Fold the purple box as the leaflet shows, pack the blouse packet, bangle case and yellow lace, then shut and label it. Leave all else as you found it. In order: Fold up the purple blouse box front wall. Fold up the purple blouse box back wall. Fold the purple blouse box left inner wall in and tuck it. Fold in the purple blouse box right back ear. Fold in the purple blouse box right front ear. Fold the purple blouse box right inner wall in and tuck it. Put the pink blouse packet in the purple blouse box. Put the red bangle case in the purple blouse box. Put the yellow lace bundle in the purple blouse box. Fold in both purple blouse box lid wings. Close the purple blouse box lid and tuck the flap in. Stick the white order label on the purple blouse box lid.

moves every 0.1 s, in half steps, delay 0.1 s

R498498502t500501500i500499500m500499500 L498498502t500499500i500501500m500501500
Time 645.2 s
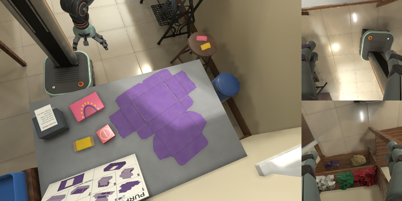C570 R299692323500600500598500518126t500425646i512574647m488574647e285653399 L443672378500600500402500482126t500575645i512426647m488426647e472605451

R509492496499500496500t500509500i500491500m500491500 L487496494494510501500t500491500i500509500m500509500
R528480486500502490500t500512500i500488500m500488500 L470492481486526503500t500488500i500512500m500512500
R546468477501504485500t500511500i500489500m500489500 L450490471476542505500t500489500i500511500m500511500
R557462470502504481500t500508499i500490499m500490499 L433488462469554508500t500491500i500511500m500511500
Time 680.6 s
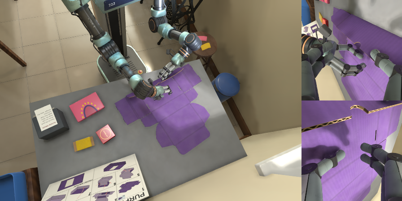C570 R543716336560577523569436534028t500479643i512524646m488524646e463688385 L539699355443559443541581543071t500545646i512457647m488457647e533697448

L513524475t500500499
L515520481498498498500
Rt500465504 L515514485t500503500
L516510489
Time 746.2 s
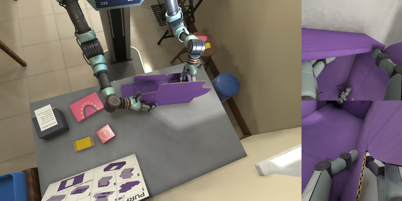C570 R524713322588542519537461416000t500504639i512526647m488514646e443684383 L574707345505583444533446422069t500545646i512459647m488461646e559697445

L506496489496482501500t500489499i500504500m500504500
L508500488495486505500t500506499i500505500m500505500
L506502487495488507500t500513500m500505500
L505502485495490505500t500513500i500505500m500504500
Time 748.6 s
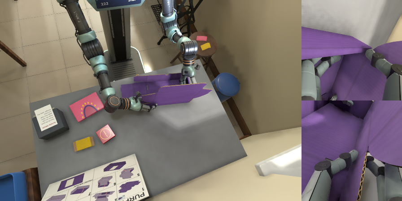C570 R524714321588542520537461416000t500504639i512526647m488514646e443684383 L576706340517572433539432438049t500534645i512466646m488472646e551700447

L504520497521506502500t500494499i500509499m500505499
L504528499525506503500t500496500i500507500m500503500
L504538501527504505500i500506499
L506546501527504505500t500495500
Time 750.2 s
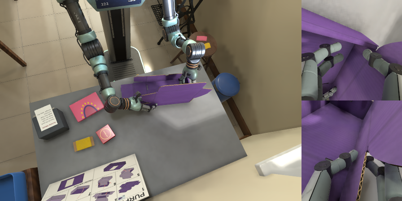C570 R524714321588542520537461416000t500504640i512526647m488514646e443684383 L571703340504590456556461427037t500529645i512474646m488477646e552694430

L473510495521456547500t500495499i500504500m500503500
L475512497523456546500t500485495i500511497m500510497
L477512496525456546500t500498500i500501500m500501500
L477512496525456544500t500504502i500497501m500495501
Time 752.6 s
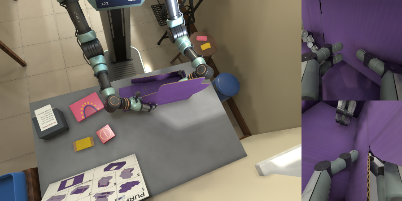C570 R524714321590541518536458416000t500504639i512525647m488514646e442684383 L552717338440577479573564525022t500515641i512476646m488476646e560687423

L491524498t500518507
Lt500521507
Lt500524508
Lt500527508
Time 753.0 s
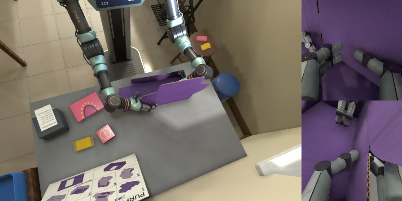C570 R524714321590541518536458416000t500505639i512525647m488514646e442684383 L552718339440577478573563525020t500513640i512476646m488476646e559688423

Lt500530508
Lt500532508
Lt500534508
Lt500535507
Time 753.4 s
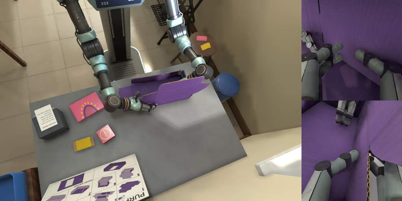C570 R524714321590541518536458416000t500505639i512525647m488514646e442684383 L551717338440577478573564525022t500515642i512476646m488476646e559688423

Lt500537506
Lt500538505
Lt500539505
Lt500539505
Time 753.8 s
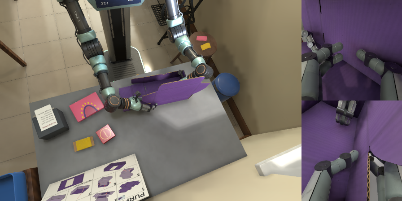C570 R524714321590541518536458416000t500505639i512525647m488514646e443684383 L551716338440577478573564524025t500518642i512476646m488476646e559687423

Lt500539505
Lt500539505
hold
R501504494500500500500 L501504494500500500500t500540504
hold
R501506496e500510500 L506512497t500536502e502510500
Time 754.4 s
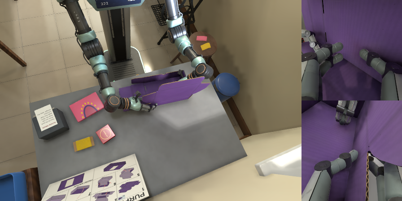C570 R525713321590540517535458417000t500504640i512524647m488513646e443684383 L550714337440577478573564524033t500526645i512476646m488476646e559688423

Re500518498 Lt500532501e504518501
Re500526498 Lt500531501e504526499
Re502530500 L507518503502500500500t500530501e504528499
Re502536498 Lt500528502e506532497
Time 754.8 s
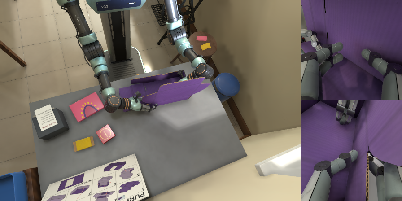C570 R525713320590540517535458416000t500503640i512524647m488513646e443688384 L550714337440577478573564524034t500527645i512476646m488476646e560690422

Re502536498 Lt500528502e506534497
Re502536498 Lt500527502e506534497
Re501534496 L507518503t500526502e506532497
Re501532496 Lt500525502e506532497
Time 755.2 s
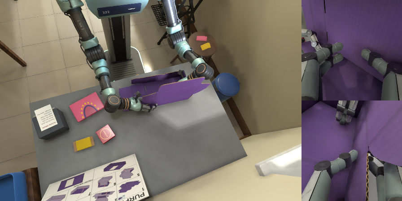C570 R525713320590540517535458416000t500503640i512524647m488513646e444696384 L550714337440577478573564524034t500527645i512476646m488476646e561697420

Rt500518487i500474490m500477489e501526496 L507518503t500524502e504526497
Re501518496 Lt500524503e502522500
R500508500 L505518503t500523503
Re499506496 Le501510504
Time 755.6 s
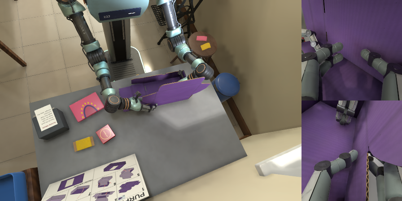C570 R525713320590540517535458416000t500504640i512524647m488513646e444703383 L551715337440577478573564525033t500526644i512476646m488476646e562702418

Lt500522503
hold
Lt500521503
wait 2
R500508498 L504516501t500520504
R497508496 L502516500 B500501500
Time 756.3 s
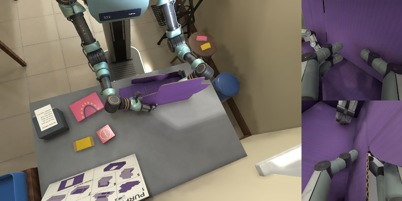C570 R525713320590540517535458416000t500504640i512524647m488513646e444703383 L551715337440577478573564524032t500525644i512476646m488476646e562703418

R493508495 L498516498t500520504 B499502501
R491508494 L495516495 B499503501
R488508492 L491516494t500520503 B499505501
R486508491502500502500 L488516492500502500500 B498506502
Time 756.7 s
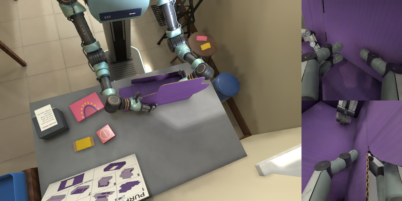C570 R525713320590540518535458416000t500504640i512524647m488513646e444703383 L551715337440577478573564525031t500524645i512476646m488476646e562703418

R484508489 L486516491 B498507502
R482508489 L484516489 B498507503
R477508488500500500500 L481514487t500520503 B497508503
R477508486 L479514486 B497509503
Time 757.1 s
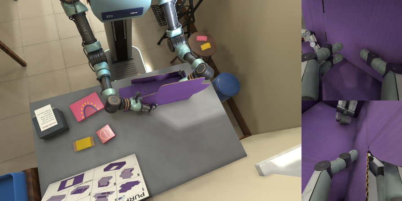C570 R525713320590540518536459416000t500504640i512524647m488513646e445703383 L551715337440577478573564525031t500524644i512476646m488476646e562702418

R475508485500500502500 L477514486500502500500 B497510503
R470508483 L475516485t500519503 B496511504
R470508481500502500500 L474516483502502500500t500518504 B496512504
R468508482 L472514481 B496513504
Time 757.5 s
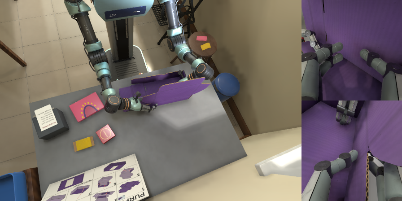C570 R525713320590541518536458416000t500504640i512524647m488513646e446703383 L551715337440577478573564525031t500524644i512476646m488476646e562702419

R466508480 L470514481500502500500 B496513505
R465508478500500502500 L470516479500502500500 B495514505
R463508479500502502500 L467516478 B495514505
R463508479 L465514478500502500500 B495515505
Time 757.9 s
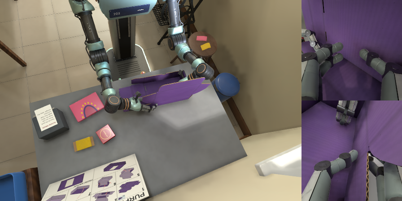C570 R525713320590540518535458416000t500504640i512524647m488513646e447703384 L551715337440577478573564525030t500523645i512476646m488476646e563700420

R461508479 L465514478500504498500 B495515506
R461508477502500502500 L463514477 B495516506
R461508479502502502500 L465514476502502500500 B495516505
R461508477 L465516476t500519503 B495516505
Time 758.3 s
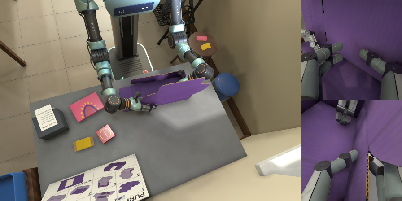C570 R525713320590541518536458416000t500504639i512524647m488513646e449702385 L551715337440577478573564524030t500523645i512476646m488476646e563698421

R461508477500500500500 L465516476500502500500 B495516506
R461508477500502500500 L463516477 B495516506
R461508477 L465514476502502500500 B495516506
R463508479 L465514476502502500500t500520503 B495516506
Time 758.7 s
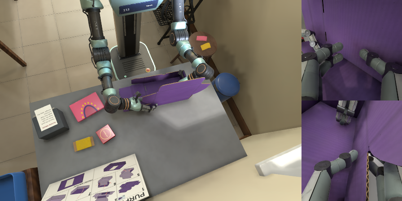C570 R525713320590540518535458416000t500504639i512524647m488513646e451700386 L551715337440577478573564525030t500523645i512476646m488476646e565695423

R463508479500500502500 L467514478500502498500 B495516506
R466508480500502502500 L470514479500502500500 B495515505
R466508480 L470514479502502500500 B495515505
R466508480 L470514479 B495515505
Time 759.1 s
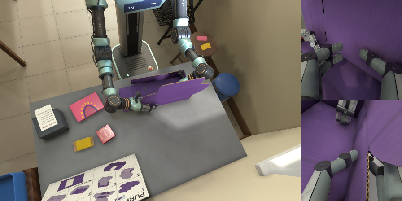C570 R525713320590541517535458416000t500504639i512524647m488513646e453698387 L551715337440577478573564525030t500523645i512476646m488476646e567691424

R468508482502500500500 L472514481500502498500 B495514505
R470508481 L474514483 B496513505
R470506483500500502500 L474514483502502500500 B496513505
R473508485500502502500 L477514484502502500500 B496512504
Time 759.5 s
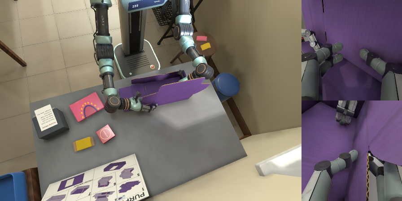C570 R525713320590540518535458416000t500504639i512524647m488513646e456695387 L551715337440577477573564525030t500523645i512476646m488476646e570687426

R475508485 L479514486 B496512504
R477508486 L481514487500502498500 B497511504
R479508488 L484514489 B497510504
R484508489500500502500 L486514491502502500500 B497508503
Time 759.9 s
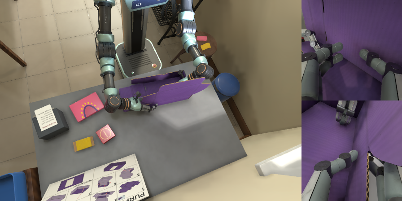C570 R525713320590540518535458416000t500504639i512524647m488513646e459692388 L551715337440577478573564524030t500523645i512476646m488476646e573682428

R484506491 L488514490 B497508503
R486508492 L490514492 B498507502
R489508496t500519486m500478490 L493514495 B498506502
R491508496500500500500 L495514497 B498505502
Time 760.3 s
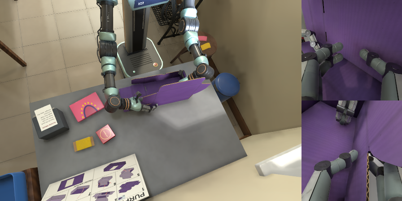C570 R525713320590541518536458416000t500504639i512524647m488513646e461689388 L551715337440577478572564525031t500523645i512476646m488476646e575678429

R493508497 L498514498 B499504501
R498506500 L500514500 B499503501
R500506500502498502500 Lt500520502
hold
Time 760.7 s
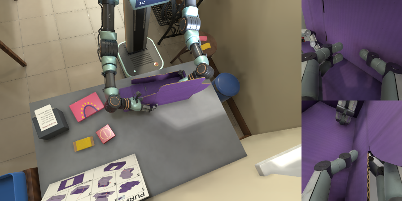C570 R525714320590540517535458416000t500504639i512524647m488513646e462689389 L551715337440577478572564525030t500523645i512476646m488476646e576676429

R503508504
L507514505t500520503
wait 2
R493504503505498505500t500510494i500486496m500488496 L507522503497488515500
R481510508508496511500t500500499i500499500m500499500 L511538504493476526500
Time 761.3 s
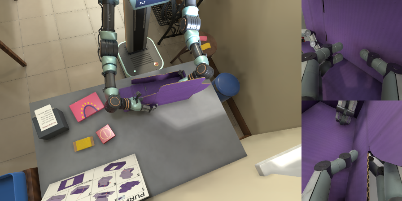C570 R525714320590540518535458416000t500504639i512524647m488513646e462688389 L551715337440576477572564525031t500524644i512476646m488476646e576675429

R472510503t500498500i500501500m500501500 L509542504496482519500t500519504
R460504492t500497500i500502499m500501499 L509544506
R457482466500502502500t500497500i500503499m500502499 Lt500522505
R458468451498508502500t500485502i500507499m500507499
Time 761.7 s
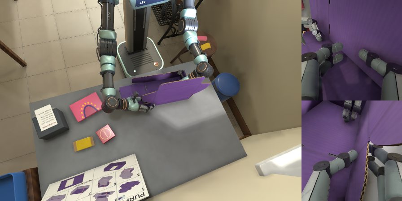C570 R519714320588544521538463416003t500501640i512526647m488516647e461685387 L551715337436570468563572530028t500521643i512476646m488476646e576683433

R461484467503520506500t500471503i500513500m500513500 Lt500524506
R464514491509528506500t500468503i500509500 Lt500525506
R462528505513530506500t500471501i500503500 Lt500526506
R464526513515530503500t500491501i500497500 Lt500527506
